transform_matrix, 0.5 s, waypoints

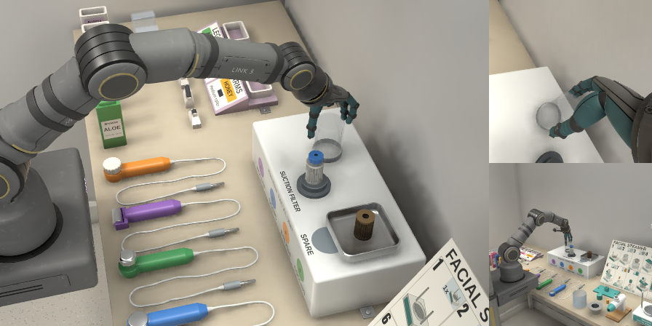R 644 82 72, 0 1 -100, 94 34 0, 70, tips 12 -3 104, 18 80 106, 4 81 105. Base. Camera 248 -866 960, 17 70 -70, 97 -25 -1
matrix: -0.336 0.942 -0.004 0.644 0.942 0.336 0.005 0.082 0.006 -0.002 -1.000 0.072; gripper: 0.070; thumb: 0.012 -0.003 0.104; index: 0.018 0.080 0.106; middle: 0.004 0.081 0.105
base: 0.000 0.000 0.000

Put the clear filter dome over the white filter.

matrix: -0.336 0.942 -0.004 0.643 0.942 0.336 -0.001 0.083 0.000 -0.004 -1.000 0.065; gripper: 0.066; thumb: 0.012 0.002 0.104; index: 0.018 0.078 0.106; middle: 0.004 0.077 0.105
